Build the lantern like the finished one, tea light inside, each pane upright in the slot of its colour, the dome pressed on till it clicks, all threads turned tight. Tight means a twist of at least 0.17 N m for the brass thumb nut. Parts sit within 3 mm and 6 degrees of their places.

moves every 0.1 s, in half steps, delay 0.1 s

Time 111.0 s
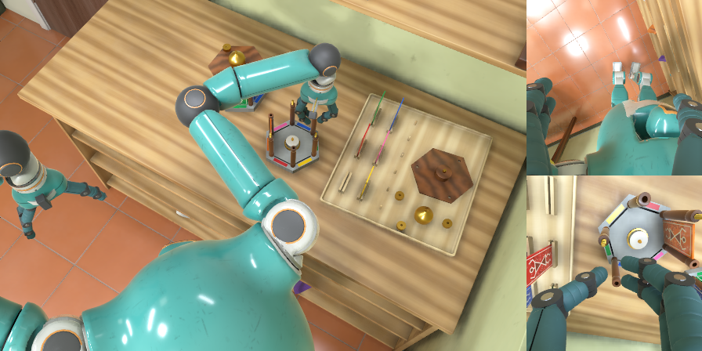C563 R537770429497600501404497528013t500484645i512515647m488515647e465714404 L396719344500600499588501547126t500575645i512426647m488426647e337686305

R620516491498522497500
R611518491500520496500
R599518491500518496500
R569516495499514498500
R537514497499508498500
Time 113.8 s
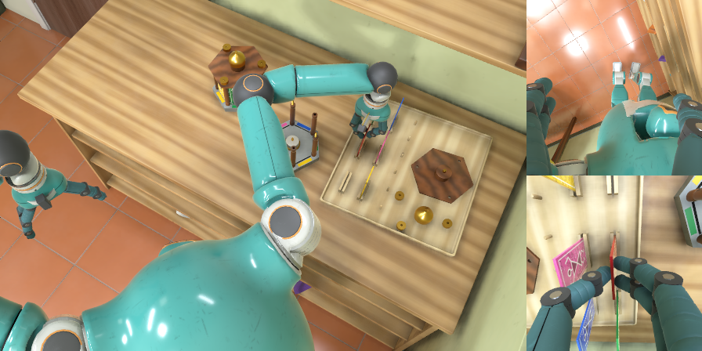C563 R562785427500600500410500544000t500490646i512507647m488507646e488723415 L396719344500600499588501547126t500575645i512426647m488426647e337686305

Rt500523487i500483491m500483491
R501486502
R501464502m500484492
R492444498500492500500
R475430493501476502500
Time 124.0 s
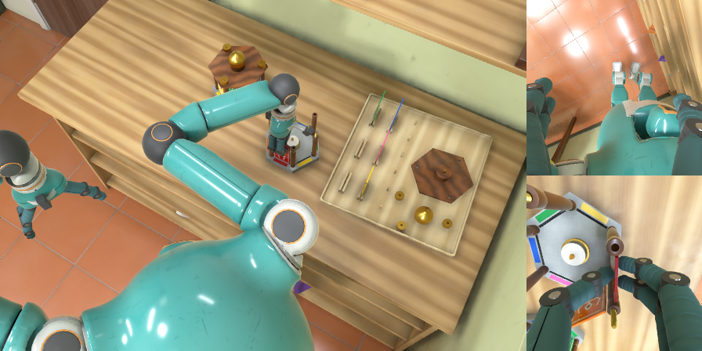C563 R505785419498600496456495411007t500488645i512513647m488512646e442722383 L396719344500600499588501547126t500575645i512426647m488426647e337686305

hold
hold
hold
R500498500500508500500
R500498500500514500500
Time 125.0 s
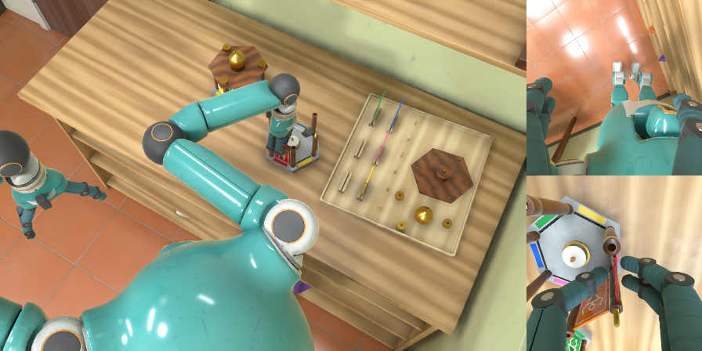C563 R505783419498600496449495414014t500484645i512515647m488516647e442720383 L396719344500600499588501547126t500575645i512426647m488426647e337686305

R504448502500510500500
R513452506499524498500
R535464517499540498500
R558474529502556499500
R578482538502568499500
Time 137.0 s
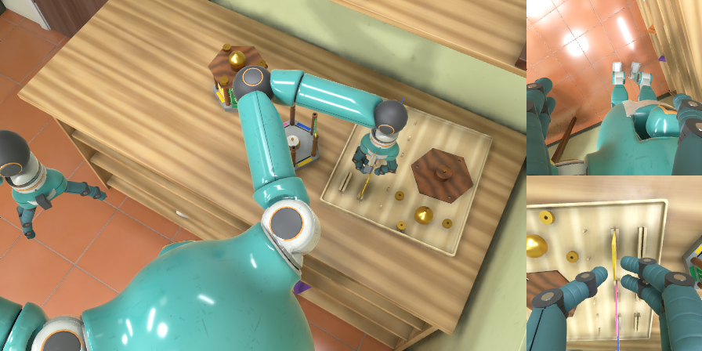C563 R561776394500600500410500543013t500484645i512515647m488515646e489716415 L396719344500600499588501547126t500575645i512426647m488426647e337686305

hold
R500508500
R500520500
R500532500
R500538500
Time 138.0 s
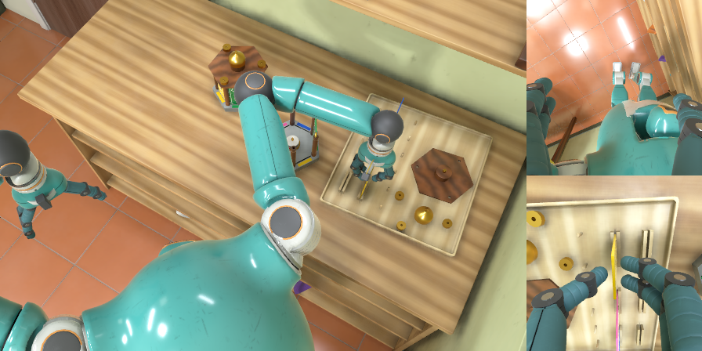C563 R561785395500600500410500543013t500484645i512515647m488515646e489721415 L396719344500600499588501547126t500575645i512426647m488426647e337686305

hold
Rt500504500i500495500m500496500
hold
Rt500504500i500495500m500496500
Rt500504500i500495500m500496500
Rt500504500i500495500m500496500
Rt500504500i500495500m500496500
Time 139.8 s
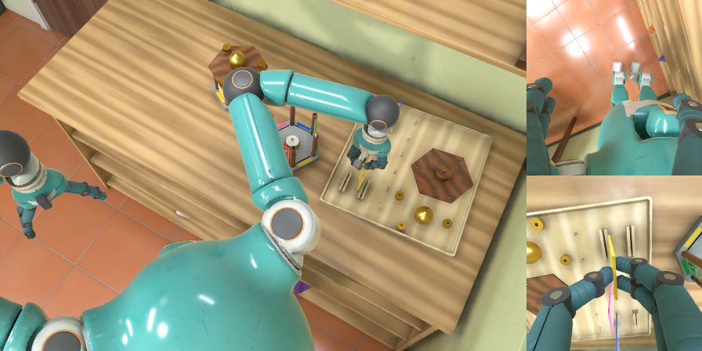C563 R549773401499600501419499559000t500493644i512507646m488507646e478716411 L396719344500600499588501547126t500575645i512426647m488426647e337686305

R390488554503544505500
R392488553503544505500
R403492547505542504500e415504441
R425504539504536502500e437508451
R453522523502528503500
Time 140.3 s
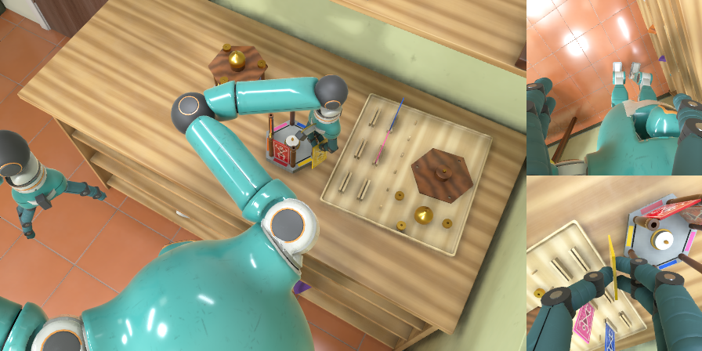C563 R526771412498600504444495583000t500493644i512507646m488507646e453718396 L396719344500600499588501547126t500575645i512426647m488426647e337686305

R478538510501518502500
R493544504501508502500
R498534501
R500516500
hold
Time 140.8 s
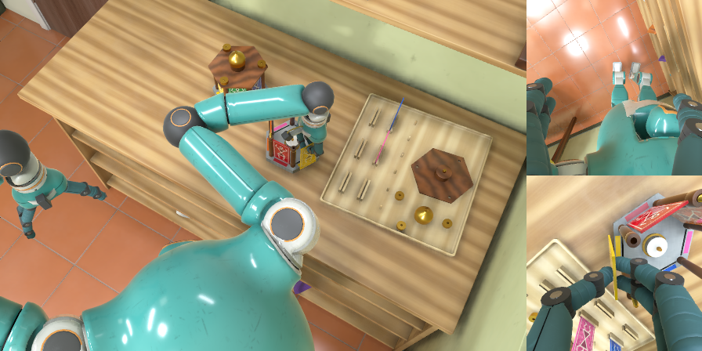C563 R523780414497600505451494587000t500493644i512507646m488507646e451724395 L396719344500600499588501547126t500575645i512426647m488426647e337686305

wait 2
R499500503
R497500506503502501500
R494500510
R494502510503502501500
R493502508
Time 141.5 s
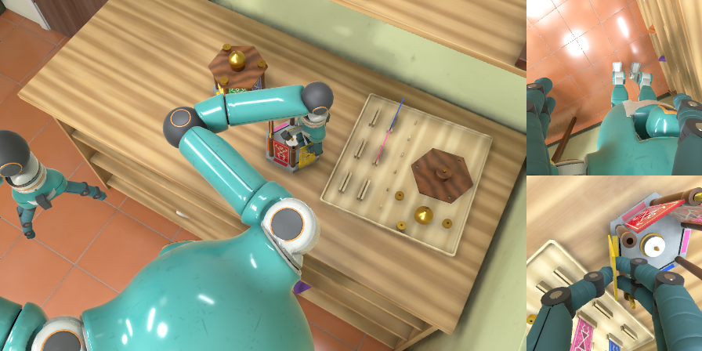C563 R522780415496600507452493587000t500493644i512507646m488507646e451724394 L396719344500600499588501547126t500575645i512426647m488426647e337686305

R495502507
R493500508
R494500510
R496500509
R495502507501500502500
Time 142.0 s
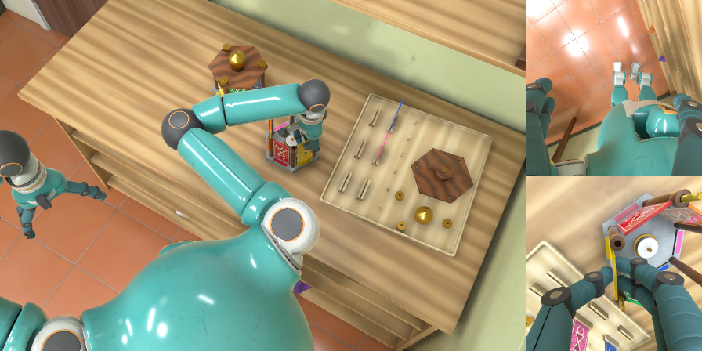C563 R520780418496600507452492587000t500493644i512507646m488507646e450725394 L396719344500600499588501547126t500575645i512426647m488426647e337686305

R496504505
R498506501
R502510499
R502510499
R500510500500498500500
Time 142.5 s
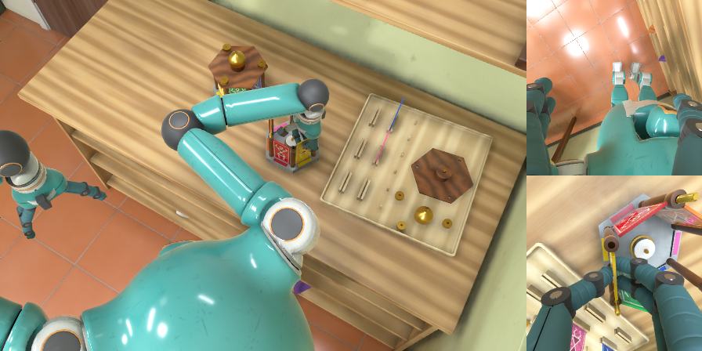C563 R520782418496600507452491587000t500493644i512507646m488507646e450726394 L396719344500600499588501547126t500575645i512426647m488426647e337686305

R500510500500496500500
R500508500500494500500
R500508500500492500500t500520489i500482491m500483491
R500508500500492500500
R500508500500492500500
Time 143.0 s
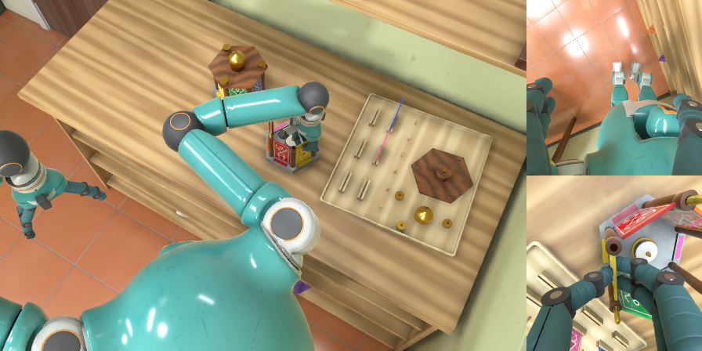C563 R520785418495600507447491585000t500493644i512507646m488506646e450727394 L396719344500600499588501547126t500575645i512426647m488426647e337686305

hold
hold
R500500500
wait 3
Rt500517491i500483492m500487494
Rt500507497i500493497m500494498
Rt500499500i500501500m500501500
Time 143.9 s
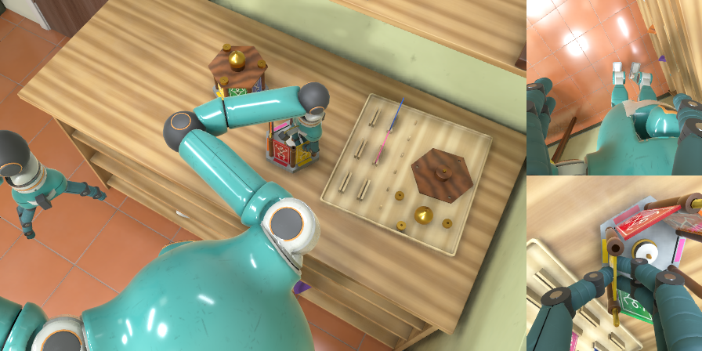C563 R520785419495600507446491583000t500491645i512508647m488507646e451727394 L396719344500600499588501547126t500575645i512426647m488426647e337686305

Rt500498500i500502500m500502500
Rt500497500i500503500m500503500
Rt500496500i500503500m500504500
Rt500494500i500506500m500505500
Rt500496500m500505500
hold
Rt500499501m500502501
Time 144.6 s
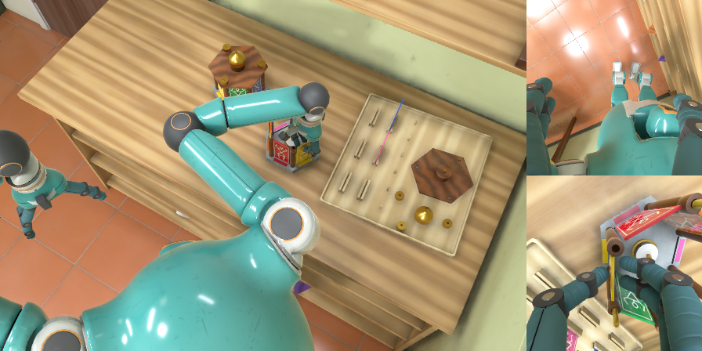C563 R520785418495600507445491583012t500485645i512515647m488514646e451727394 L396719344500600499588501547126t500575645i512426647m488426647e337686305

hold
R500500500500508500500
R500500500500516500500
R500498500500512500500
hold
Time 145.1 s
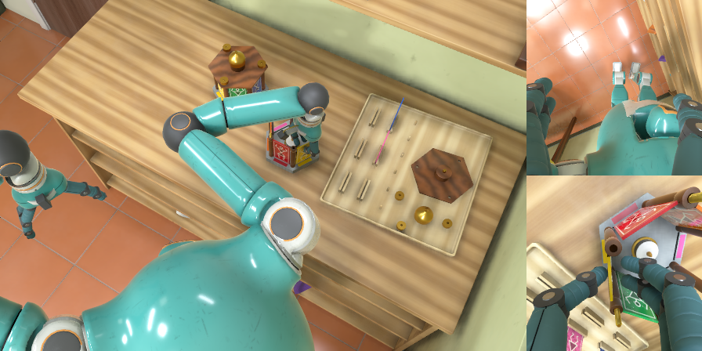C563 R520784419496600508452491587013t500484646i512515647m488515647e450727394 L396719344500600499588501547126t500575645i512426647m488426647e337686305

R500500500500502500500
hold
hold
Rt500503500i500497500m500497500
Rt500506500i500494500m500495500
Rm500494500
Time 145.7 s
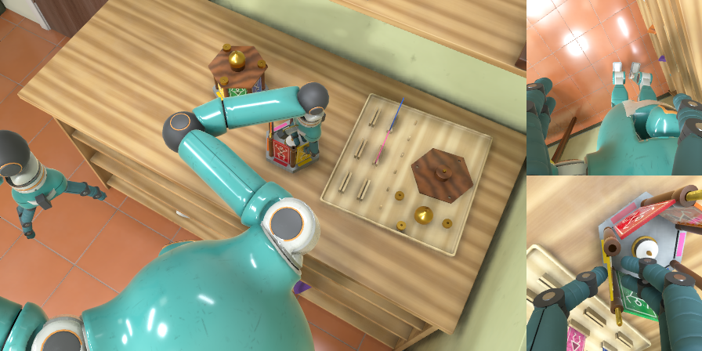C563 R520785419496600508453491588009t500487646i512513647m488513647e450727394 L396719344500600499588501547126t500575645i512426647m488426647e337686305

Rt500506500i500494500m500494500
Rt500506500i500494500m500494500
R500500500500496500500t500503499i500497499m500497499
R500502500500492500500t500509495i500493496m500493496
R500504500500490500500t500518489i500486492m500486492
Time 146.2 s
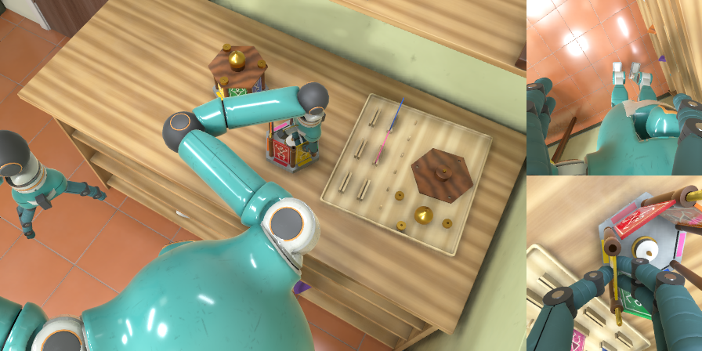C563 R520785418495600507451491587000t500491646i512508647m488508647e450728394 L396719344500600499588501547126t500575645i512426647m488426647e337686305

R500506500500490500500t500526483i500480489m500480489
R500504500500492500500t500525485
hold
Rt500523486i500480490
hold
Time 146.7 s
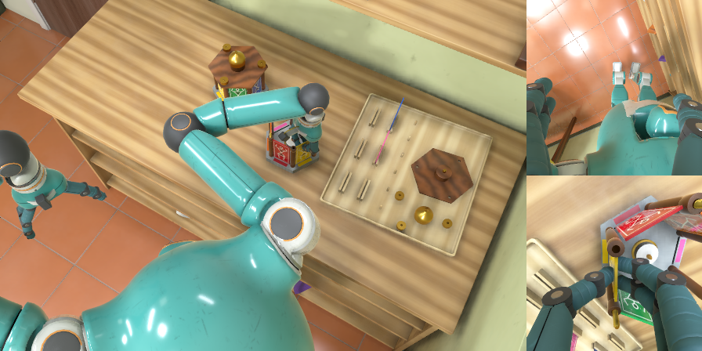C563 R520785418495600507445491583000t500492645i512509646m488507646e451728394 L396719344500600499588501547126t500575645i512426647m488426647e337686305

Rt500520488i500483491m500484492
Rt500509496i500493497m500493497
Rt500499500i500501500m500501500
Rt500498500i500502500m500502500
Rt500497500i500503500m500503500
Rt500496500i500503500m500504500
Rt500494500i500505500m500505500
Ri500504500
Rm500503500
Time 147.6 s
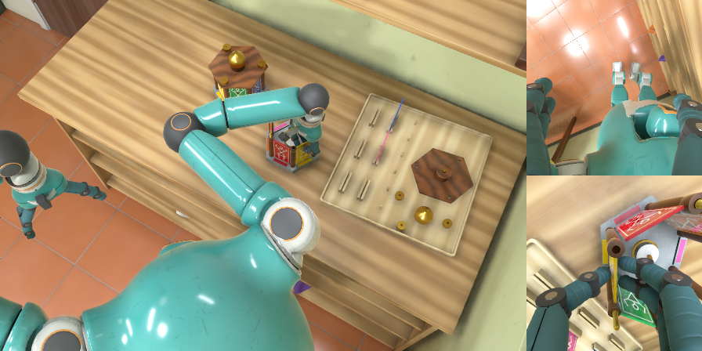C563 R520785418495600507445491583011t500485645i512514646m488513646e450728394 L396719344500600499588501547126t500575645i512426647m488426647e337686305

hold
Rt500499501m500501501
R500498500500508500500
R500494500500516500500
R500494500500514500500
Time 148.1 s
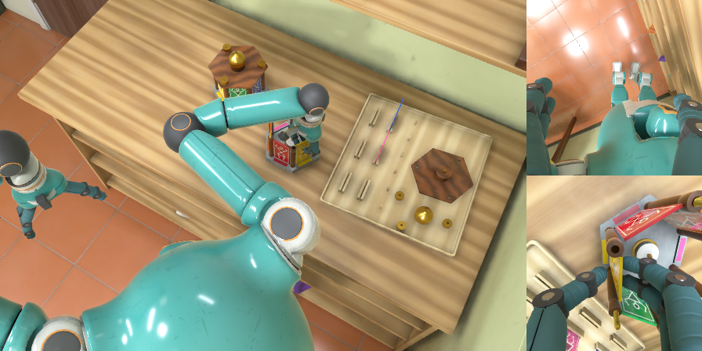C563 R520785418496600508451491587013t500484646i512515646m488515647e450728394 L396719344500600499588501547126t500575645i512426647m488426647e337686305

hold
hold
Rt500503500i500498501m500497500
Rt500506500i500496501m500494500
Ri500495500
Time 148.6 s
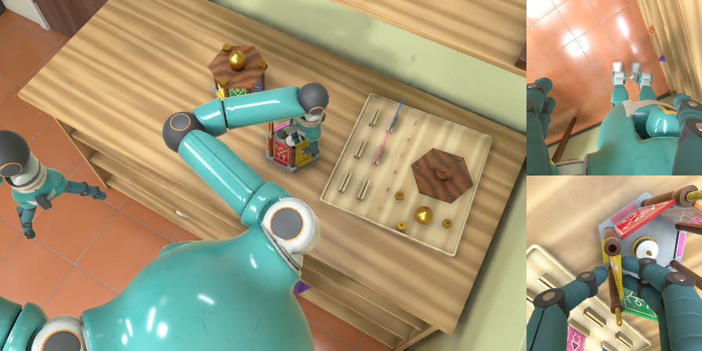C563 R520785418496600508452491588009t500486646i512514647m488513647e450728394 L396719344500600499588501547126t500575645i512426647m488426647e337686305

Rt500506500i500494500m500494500
Rt500506500i500494500m500494500
Ri500494500
Rt500504498i500497498m500496498
Rt500514492i500490494m500488494
Rt500523486i500483491m500481490
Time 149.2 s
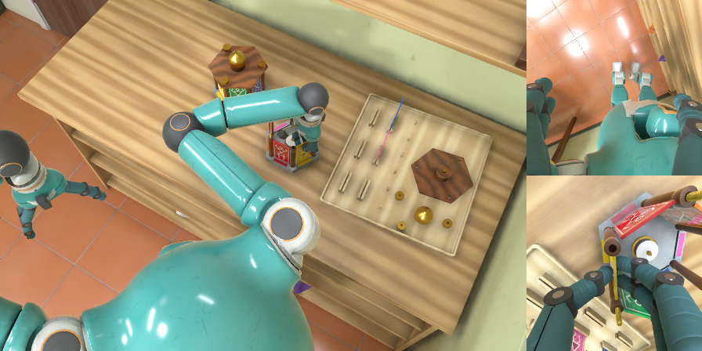C563 R520785418496600508452491587000t500492646i512508647m488507647e450728394 L396719344500600499588501547126t500575645i512426647m488426647e337686305

Rt500526483i500480489m500479488
Rt500525484
R498500501500496500500m500478489
R499502503500492500500
R501504502500490500500i500480490
R500506500500490500500
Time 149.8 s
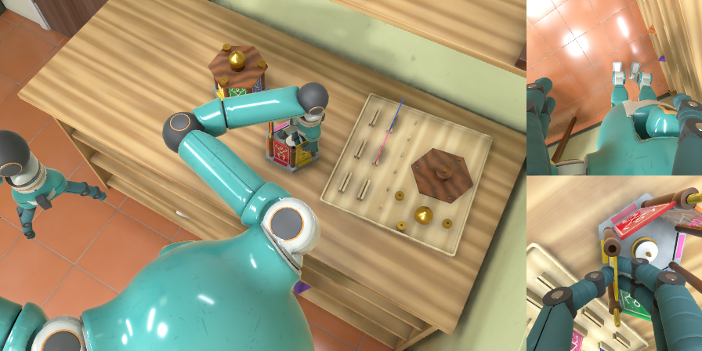C563 R520785419495600507449491586000t500493645i512507646m488507647e450728394 L396719344500600499588501547126t500575645i512426647m488426647e337686305

hold
hold
R500500500
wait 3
Rt500523486i500480490m500480489
Rt500512494i500490496m500490495
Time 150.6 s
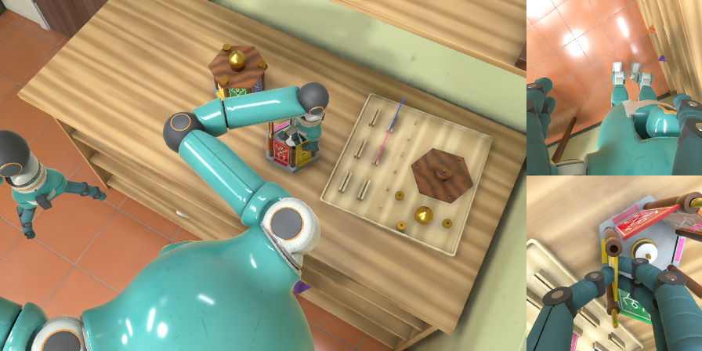C563 R520785419495600507446491584000t500492645i512509647m488508647e450728394 L396719344500600499588501547126t500575645i512426647m488426647e337686305

Rt500499500i500500501m500500501
Rt500499500i500502500m500502500
Rt500498500i500503500m500503500
Rt500497499i500504499m500504499
Rt500493500i500506500m500507500
Rm500506500
Ri500503500m500504500
hold
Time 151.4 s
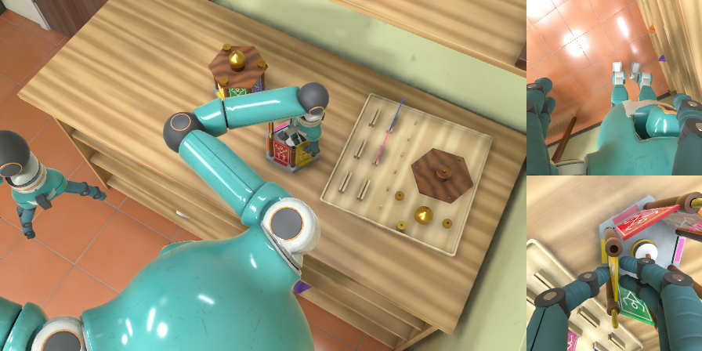C563 R520785419495600507446491584014t500484645i512515647m488515647e450728394 L396719344500600499588501547126t500575645i512426647m488426647e337686305

hold
R500500500500504500500
R500498500500512500500
R500498500500514500500
R500498500
hold
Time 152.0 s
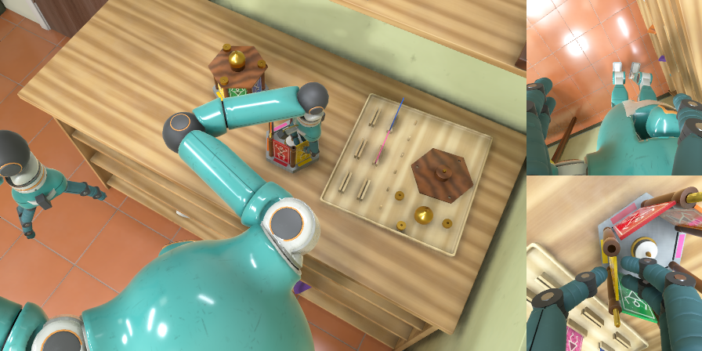C563 R520785419496600508452491587014t500484645i512515646m488515647e450728393 L396719344500600499588501547126t500575645i512426647m488426647e337686305

hold
Ri500499500m500499500
Rt500504500i500495500m500495500
hold
Rt500504500i500495500m500495500
Rt500504500i500495500m500495500
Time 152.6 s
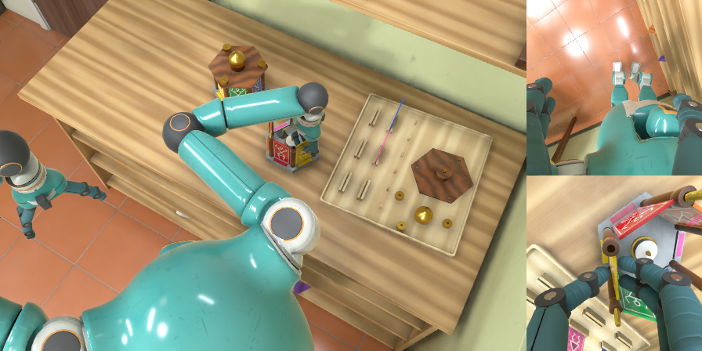C563 R520785419496600508452491587006t500488645i512511647m488511647e450728393 L396719344500600499588501547126t500575645i512426647m488426647e337686305

Rt500504500i500495500m500495500
Rt500504500i500495500m500495500
Rt500501500i500499500m500499500
Rt500510495i500492496m500492496
Rt500520489i500485492m500484492
Rt500525484i500480489m500480489
R500500500500498500500t500524485i500481490
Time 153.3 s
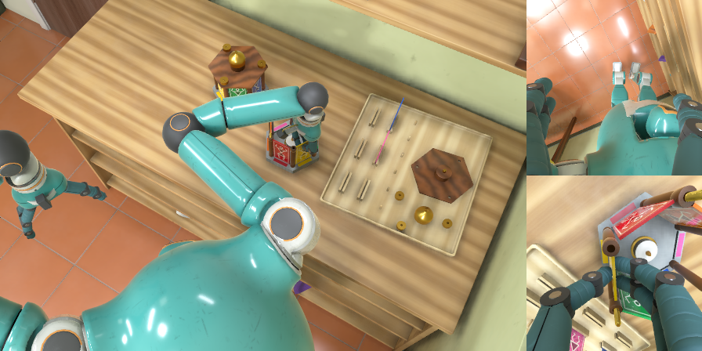C563 R520785419496600508452491587000t500492644i512506646m488506646e450728393 L396719344500600499588501547126t500575645i512426647m488426647e337686305

R502502499499492498500t500524486
R501504497499490498500m500480489
R499504498500490500500
R500504500500492500500
hold
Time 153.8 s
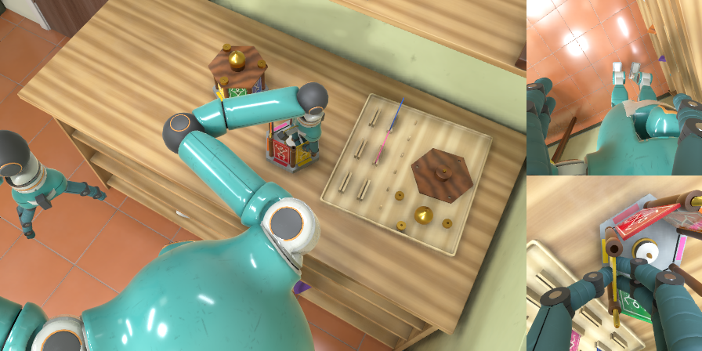C563 R520785419496600507446492584000t500492644i512507646m488506646e450728394 L396719344500600499588501547126t500575645i512426647m488426647e337686305

hold
R500500500
hold
Ri500480489m500481490
hold
Rt500519490i500483492m500485493
Rt500508497i500493498m500494498
Rt500499500i500501500m500501500
Rt500498500i500502500m500502500
Rt500497499i500503499m500503499
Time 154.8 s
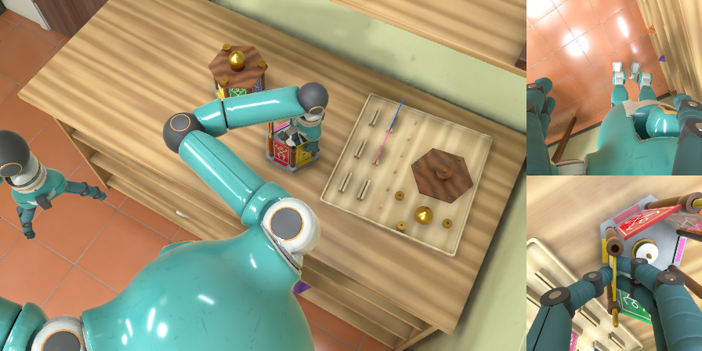C563 R520785419496600507446492583000t500491645i512508647m488507646e450728394 L396719344500600499588501547126t500575645i512426647m488426647e337686305

Rt500496500i500504500m500504500
Rt500494500i500506500m500506500
Rt500496501m500506501
hold
hold
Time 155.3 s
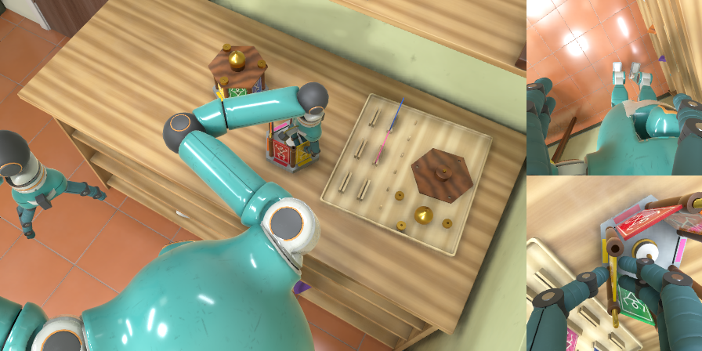C563 R520785419496600507445492583012t500485645i512514646m488513646e450728394 L396719344500600499588501547126t500575645i512426647m488426647e337686305

hold
R500498500500508500500
R500498500500516500500
R500498500500512500500
hold
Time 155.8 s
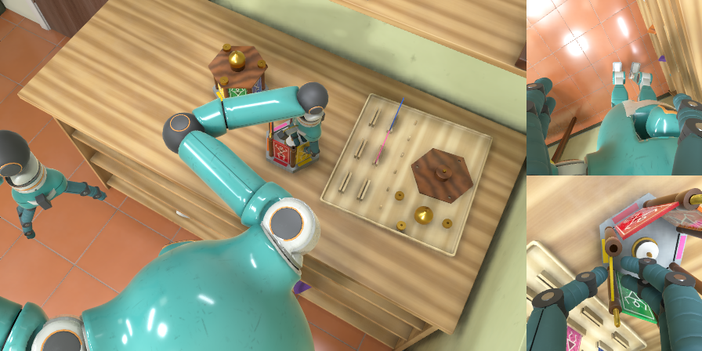C563 R520785419496600507452492587013t500484645i512515646m488514647e450728393 L396719344500600499588501547126t500575645i512426647m488426647e337686305

hold
Rt500503500i500497500m500497500
Rt500505500i500495500m500495500
Rm500495500
Rt500505500i500495500m500495500
Rt500505500i500495500m500495500
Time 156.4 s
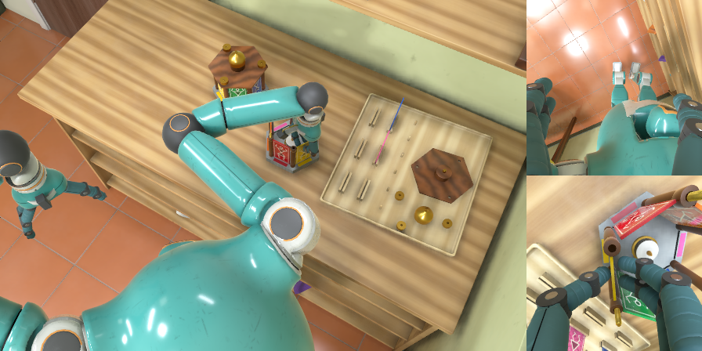C563 R520785419496600507452492587003t500489645i512510647m488510647e450728393 L396719344500600499588501547126t500575645i512426647m488426647e337686305

Ri500495500m500495500
Rt500499500i500495500m500499500
Rt500509496i500494497m500493497
Rt500519490i500487493m500486493
Rt500527483i500482489m500480489
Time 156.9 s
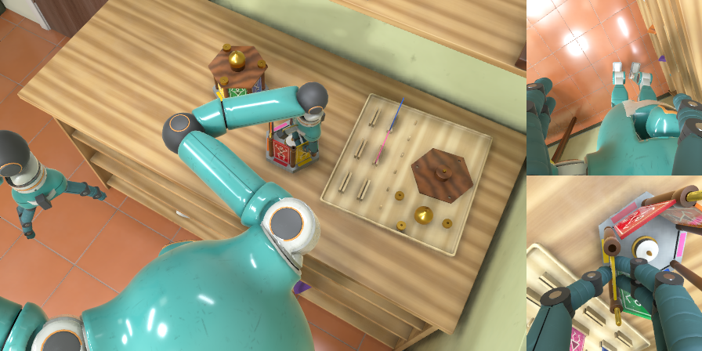C563 R520785419496600507452492587000t500492645i512507646m488507647e450728393 L396719344500600499588501547126t500575645i512426647m488426647e337686305

Rt500525484m500480489
R500500500500496500500t500525485i500481490m500479489
R500502500500492500500
R500504500500490500500
R500506500500490500500
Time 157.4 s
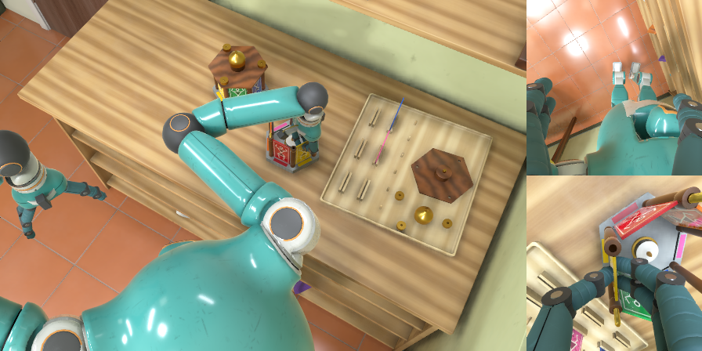C563 R520785419496600507449492585000t500493644i512507646m488507646e450728393 L396719344500600499588501547126t500575645i512426647m488426647e337686305

hold
hold
R500500500
hold
hold
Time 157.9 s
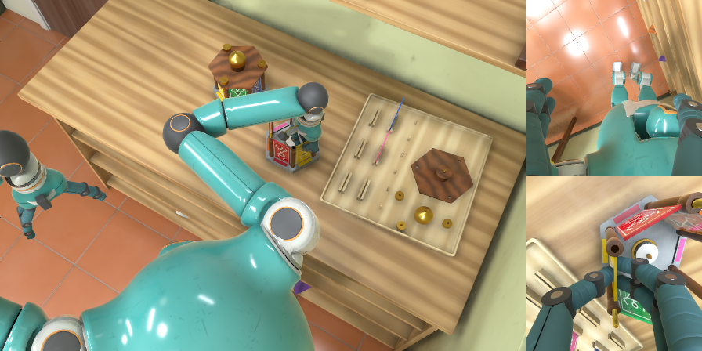C563 R520785419496600507446492584000t500493645i512507646m488506646e450729394 L396719344500600499588501547126t500575645i512426647m488426647e337686305

hold
Rt500522488i500481491m500482491
Rt500510495i500491496m500492496
Rt500499500i500501500m500501500
Rt500498500i500502500m500502500
Rt500497500i500503500m500503500
Rt500497500i500503500m500503500
Rt500494500i500505500m500506500
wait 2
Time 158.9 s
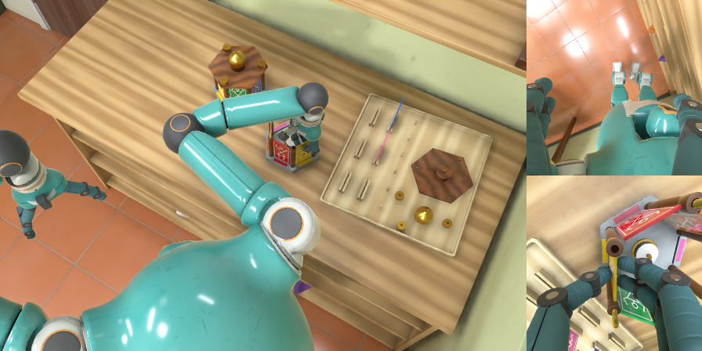C563 R520785419496600507446492584010t500486645i512513646m488513646e450729394 L396719344500600499588501547126t500575645i512426647m488426647e337686305

Rm500502500
Ri500501500
R500500500500506500500
R500498500500514500500
R500498500500514500500
